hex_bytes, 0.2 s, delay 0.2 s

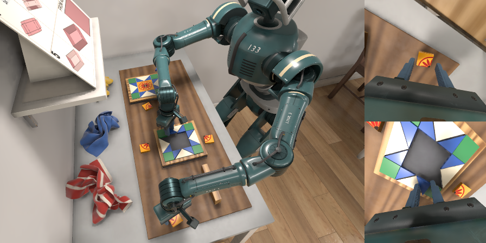R -63 780 598, 0 100 0, -48 0 -88, 27. L -34 792 237, 0 100 0, -84 0 -54, 53. Base. Camera 842, -1 77 64, 100 1 0

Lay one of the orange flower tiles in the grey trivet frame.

8017FF852800800800D838007F88548028007E5B2F800800800
